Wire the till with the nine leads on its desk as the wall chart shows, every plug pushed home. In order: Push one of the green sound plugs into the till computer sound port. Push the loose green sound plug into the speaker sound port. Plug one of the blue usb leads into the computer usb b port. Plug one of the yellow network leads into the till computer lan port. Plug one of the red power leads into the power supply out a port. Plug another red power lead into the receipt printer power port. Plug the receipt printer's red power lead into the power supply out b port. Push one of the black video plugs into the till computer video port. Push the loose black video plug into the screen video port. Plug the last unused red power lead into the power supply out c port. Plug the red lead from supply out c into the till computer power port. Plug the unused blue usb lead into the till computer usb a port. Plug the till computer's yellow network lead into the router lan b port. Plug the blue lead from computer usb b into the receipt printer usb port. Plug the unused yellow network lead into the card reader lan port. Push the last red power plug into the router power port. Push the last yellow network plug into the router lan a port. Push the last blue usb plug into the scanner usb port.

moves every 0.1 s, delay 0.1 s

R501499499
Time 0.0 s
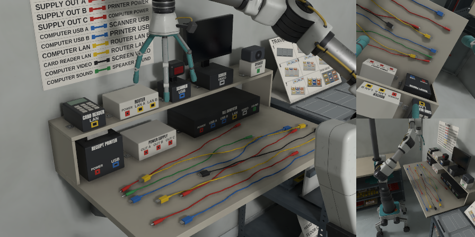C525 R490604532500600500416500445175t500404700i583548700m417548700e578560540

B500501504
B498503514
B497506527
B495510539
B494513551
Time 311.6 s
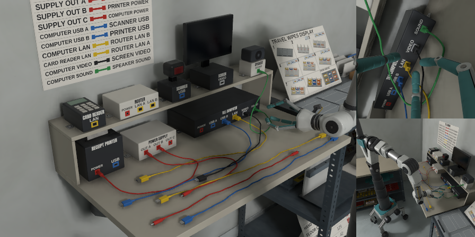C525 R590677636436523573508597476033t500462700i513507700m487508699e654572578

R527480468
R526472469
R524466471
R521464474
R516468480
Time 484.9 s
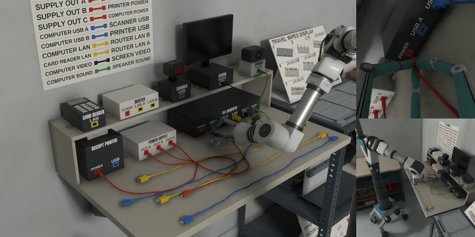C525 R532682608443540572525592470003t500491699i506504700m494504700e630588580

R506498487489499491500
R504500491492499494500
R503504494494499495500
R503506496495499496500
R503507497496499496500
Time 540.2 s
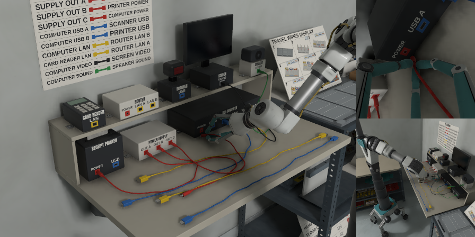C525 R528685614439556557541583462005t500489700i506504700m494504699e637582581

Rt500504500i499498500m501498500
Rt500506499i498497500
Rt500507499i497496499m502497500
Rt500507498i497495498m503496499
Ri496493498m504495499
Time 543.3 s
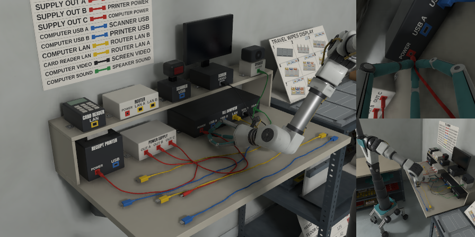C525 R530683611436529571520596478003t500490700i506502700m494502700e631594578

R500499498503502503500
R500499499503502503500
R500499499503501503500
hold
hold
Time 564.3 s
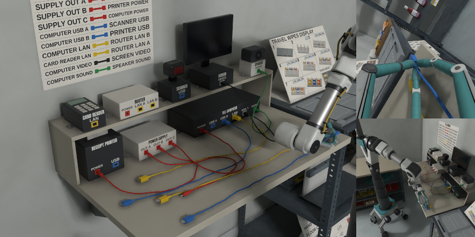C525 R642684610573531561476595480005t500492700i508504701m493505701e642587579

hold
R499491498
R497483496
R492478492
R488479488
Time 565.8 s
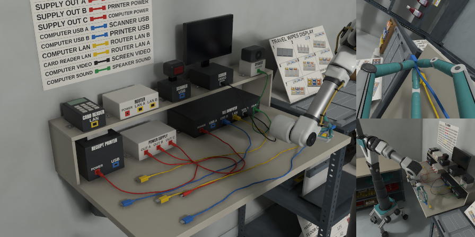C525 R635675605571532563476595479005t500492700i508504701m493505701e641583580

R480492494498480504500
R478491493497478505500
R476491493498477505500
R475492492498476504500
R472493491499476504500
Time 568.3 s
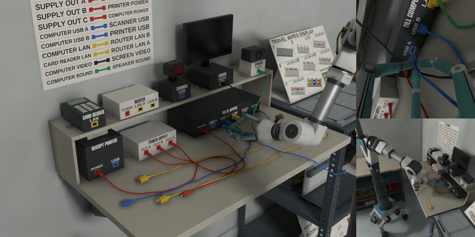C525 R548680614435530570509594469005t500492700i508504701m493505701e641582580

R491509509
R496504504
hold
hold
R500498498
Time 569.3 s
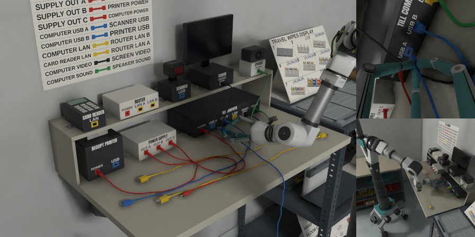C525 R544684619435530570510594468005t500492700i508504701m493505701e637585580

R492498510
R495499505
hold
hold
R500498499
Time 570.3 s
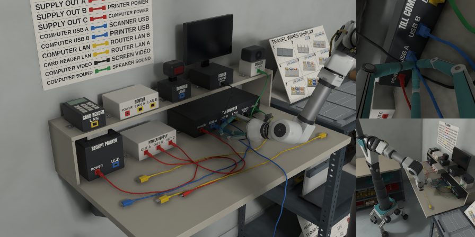C525 R542683622435531569510594468005t500492700i508504701m493505701e637585580

hold
hold
hold
hold
hold
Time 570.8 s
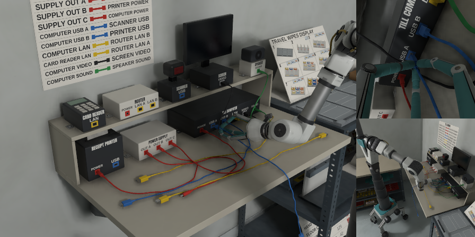C525 R542683622435531569510594468005t500492700i508504701m493505701e637585580

hold
hold
hold
hold
hold
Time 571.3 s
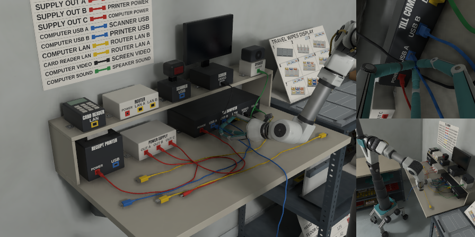C525 R542683622435531569510594468005t500492700i508504701m493505701e637585580

hold
hold
hold
hold
hold
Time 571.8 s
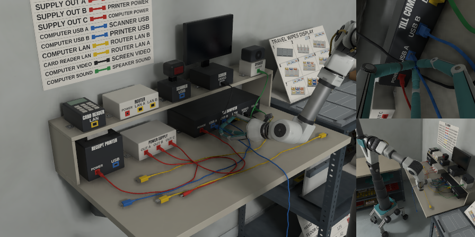C525 R542683622435531569510594468005t500492700i508504701m493505701e637585580

hold
hold
hold
hold
hold
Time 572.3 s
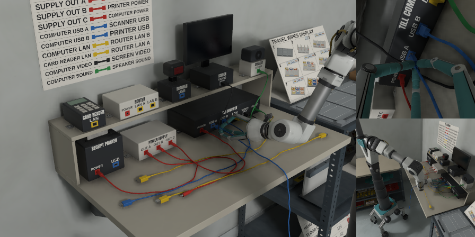C525 R542683622435531569510594468005t500492700i508504701m493505701e637585580

hold
hold
hold
hold
hold
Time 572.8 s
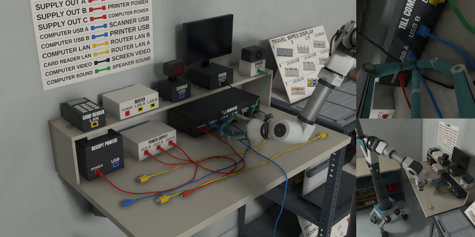C525 R542683622435531569510594468005t500492700i508504701m493505701e637585580

hold
hold
hold
hold
hold
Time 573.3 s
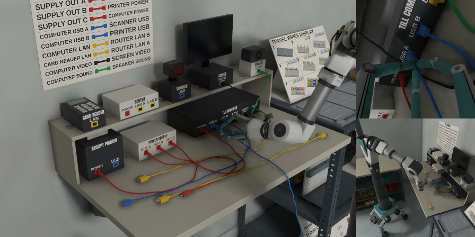C525 R542683622435531569510594468005t500492700i508504701m493505701e637585580

hold
hold
hold
hold
hold
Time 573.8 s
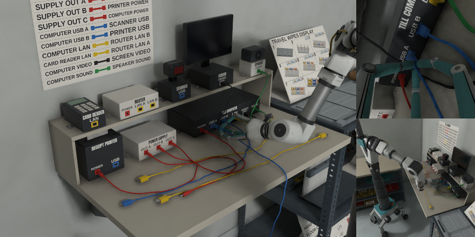C525 R542683622435531569510594468005t500492700i508504701m493505701e637585580

hold
hold
hold
hold
hold
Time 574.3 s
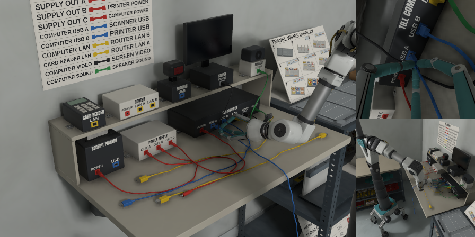C525 R542683622435531569510594468005t500492700i508504701m493505701e637585580

hold
hold
hold
hold
hold
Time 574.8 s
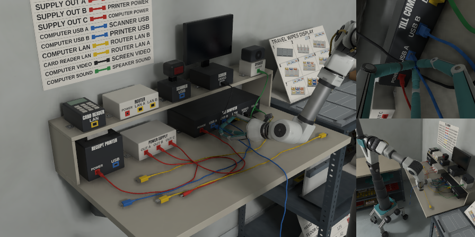C525 R542683622435531569510594468005t500492700i508504701m493505701e637585580

hold
hold
hold
hold
hold
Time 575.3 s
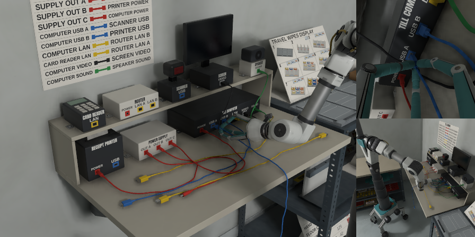C525 R542683622435531569510594468005t500492700i508504701m493505701e637585580

hold
hold
hold
hold
hold
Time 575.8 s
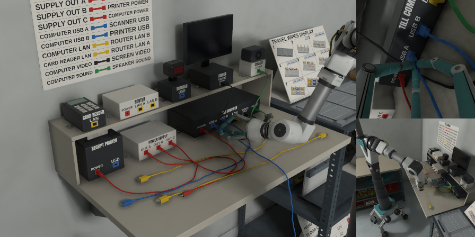C525 R542683622435531569510594468005t500492700i508504701m493505701e637585580

hold
hold
hold
hold
hold
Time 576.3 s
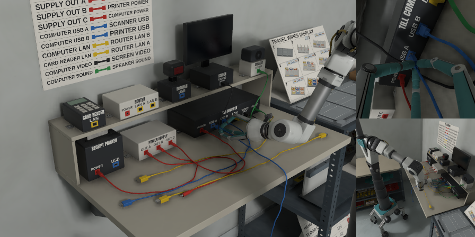C525 R542683622435531569510594468005t500492700i508504701m493505701e637585580

hold
hold
hold
hold
hold
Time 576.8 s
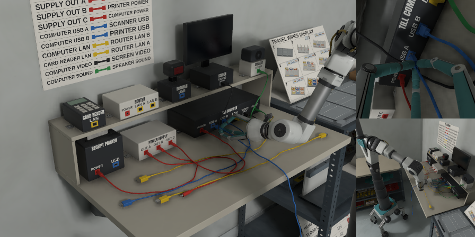C525 R542683622435531569510594468005t500492700i508504701m493505701e637585580

hold
hold
hold
hold
hold
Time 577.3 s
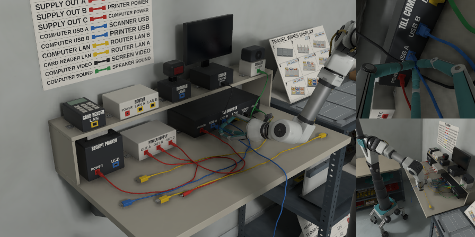C525 R542683622435531569510594468005t500492700i508504701m493505701e637585580

hold
hold
hold
hold
hold
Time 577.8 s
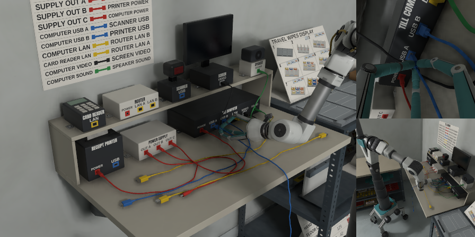C525 R542683622435531569510594468005t500492700i508504701m493505701e637585580

hold
hold
hold
hold
hold
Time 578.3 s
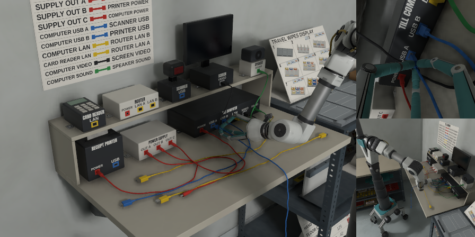C525 R542683622435531569510594468005t500492700i508504701m493505701e637585580

hold
hold
hold
hold
hold
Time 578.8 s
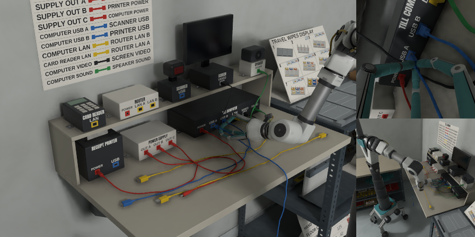C525 R542683622435531569510594468005t500492700i508504701m493505701e637585580

hold
hold
hold
hold
hold
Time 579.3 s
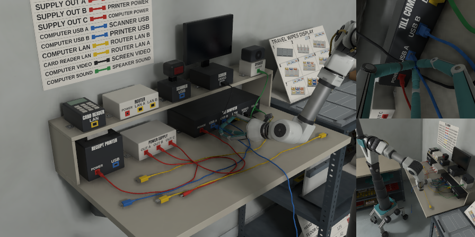C525 R542683622435531569510594468005t500492700i508504701m493505701e637585580

hold
hold
hold
hold
hold
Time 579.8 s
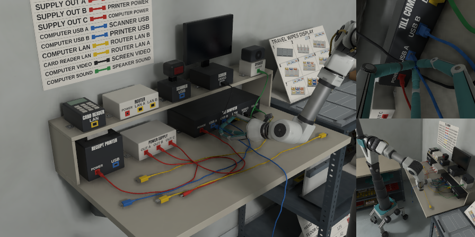C525 R542683622435531569510594468005t500492700i508504701m493505701e637585580

hold
hold
hold
hold
hold
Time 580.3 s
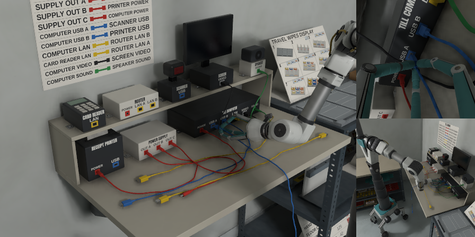C525 R542683622435531569510594468005t500492700i508504701m493505701e637585580

hold
hold
hold
hold
R500499499499500501500
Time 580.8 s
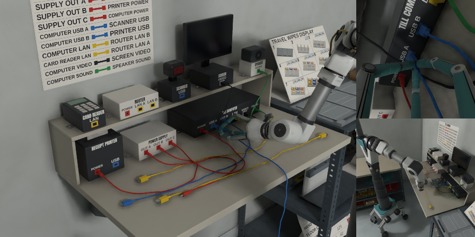C525 R542683622435531569510594468005t500492700i508504701m493505701e637585580

R499499499497500502500
R498500500497500502500
R498499500497500502500
hold
hold
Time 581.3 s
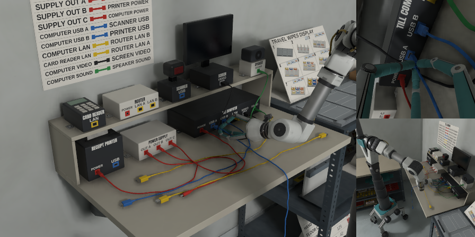C525 R541684623434532568508593464005t500492700i508504701m493505701e637585580

hold
hold
hold
hold
hold
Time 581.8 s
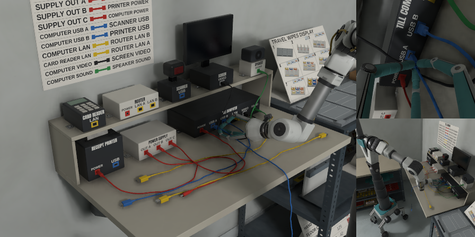C525 R541684623434532568508593464005t500492700i508504701m493505701e637585580

hold
hold
hold
hold
hold
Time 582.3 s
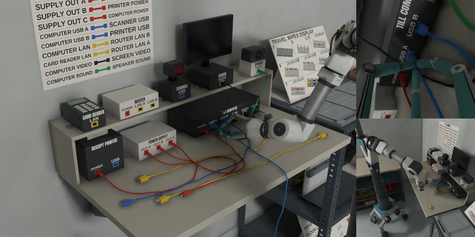C525 R541684623434532568508593464005t500492700i508504701m493505701e637585580

hold
hold
hold
hold
hold
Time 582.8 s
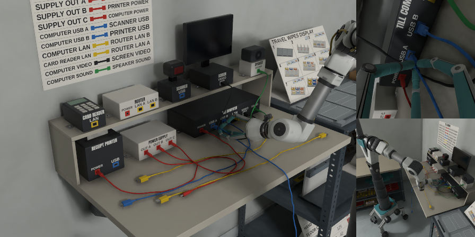C525 R541684623434532568508593464005t500492700i508504701m493505701e637585580

hold
hold
hold
hold
hold
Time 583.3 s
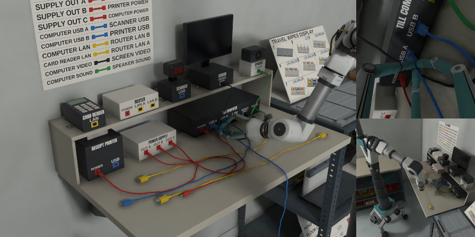C525 R541684623434532568508593464005t500492700i508504701m493505701e637585580

hold
hold
hold
hold
hold
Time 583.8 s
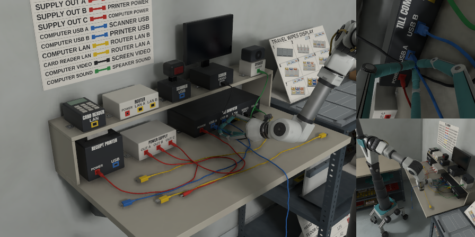C525 R541684623434532568508593464005t500492700i508504701m493505701e637585580

hold
R500498499
R499498500
R498498501
hold
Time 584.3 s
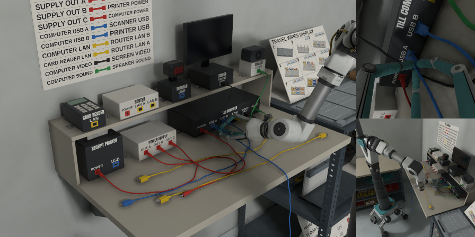C525 R541684623434532568508593464005t500492700i508504701m493505701e637585580

R498498501
R499498501
R498498501
hold
R499498501
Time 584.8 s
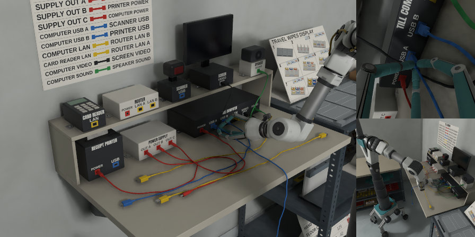C525 R540684624434532568508593464005t500492700i508504701m493505701e636585580

hold
hold
hold
hold
hold
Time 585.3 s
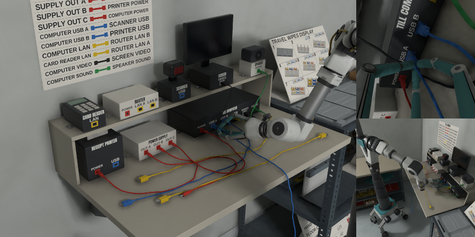C525 R540684624434532568508593464005t500492699i508505701m493505701e636585580

hold
hold
hold
hold
hold
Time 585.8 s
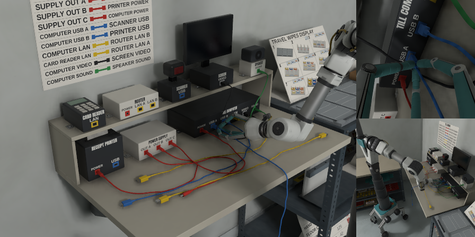C525 R540684624434532568508593464005t500492699i508505701m493505701e636585580

hold
hold
hold
hold
hold
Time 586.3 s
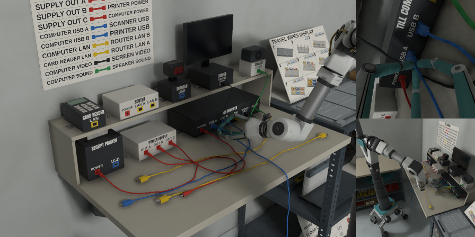C525 R540684624434532568508593464005t500492699i508505701m493505701e636585580

hold
hold
Rt500499500i495497497m504497497
Rt500498500i494497497m504495497
Rt500498500i493496497m505494497
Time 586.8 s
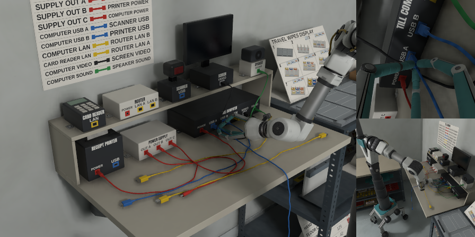C525 R540684624434532568508593464005t500491699i508504700m492505700e636585580

Ri490495496m508492496
Ri488495495m510492495
Rt500503500m511494495
Rt500505500i487496495m512496495
hold
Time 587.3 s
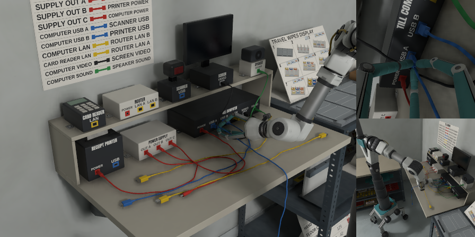C525 R540684624434532568508593464006t500489700i507503700m492502700e636585580

Rt500502500i495498498m506499498
Rt500503499i493496497m510497496
Rt500503498i491495496m513497495
Rt500504498i489494496
hold
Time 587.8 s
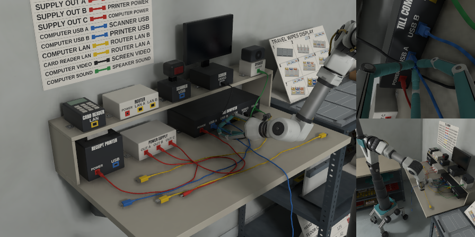C525 R540684624434532568508593464005t500491699i508504700m493505700e636585580

Rt500504499m512495495
R499498500i481492491m517490492
R498498501t500504500i478491489m520486489
R497498502t500504501i475490489m522484488
R497497504i474490487m523483487
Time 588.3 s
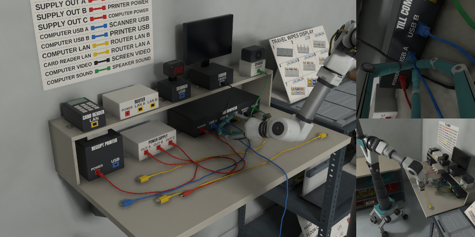C525 R540684624434532568508593464003t500490700i505503699m494504699e636585580

Rt500507500i473489487m523483487
Rt500511498i485490492m517491492
R497500503t500508497i502496500m509503498
Rt500505497i507497502m510510500
Ri507497502m509516501
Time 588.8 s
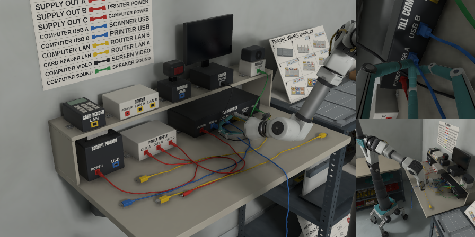C525 R540683624434532568508593464001t500489701i498507696m499497696e636585580

Rt500502499m507519503
Ri501493500m500520505
Ri499490499m492520506
Ri497490498m483518507
Rm475515508
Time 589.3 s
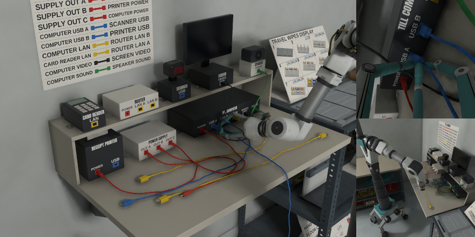C525 R539683625434532568508593464007t500491700i506513700m505504696e636585580

Ri497488498m472510508
Ri499489498m469507508
Ri499488498m478502505
Rt500502499i499486497m509493497
Rt500503498i499481496m519494494
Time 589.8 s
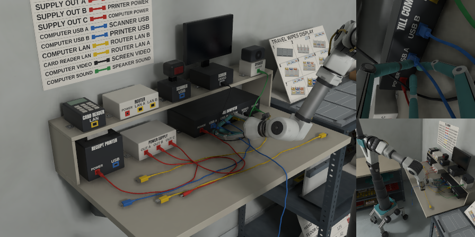C525 R539684625434532568508593464016t500490700i503506698m475508704e636585580

Rt500505497i498478495m519495494
Rt500509496i497477495
R499497501t500514496i496476495
Rt500519495i495476495
hold
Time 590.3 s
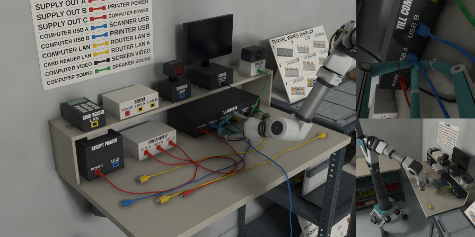C525 R539684625434532568508593464004t500487700i504502699m494502698e636585580

hold
hold
hold
hold
hold
